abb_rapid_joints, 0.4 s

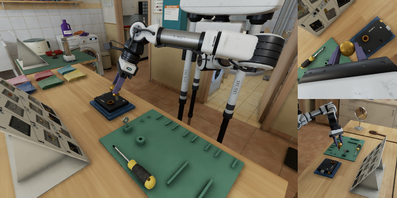R joints -39 109 75 118 86 71 -43, 690 -238 166, 37 -33 -87, -66 -75 0, 43. Torso joints 598. Base. Camera 1050 165 435, -70 -48 -52, -56 83 -1
MoveAbsJ [-39.1,109.0,75.4,117.6,86.3,70.7,-43.0], vmax, fine, tool0;
g_MoveTo 42.7;
Set_torso [598.1];
Set_base [0.0,0.0,0.0];

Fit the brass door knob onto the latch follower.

MoveAbsJ [-29.1,109.4,77.7,116.6,90.3,72.0,-51.8], vmax, fine, tool0;
g_MoveTo 32.7;
Set_base [-0.1,0.0,0.0];
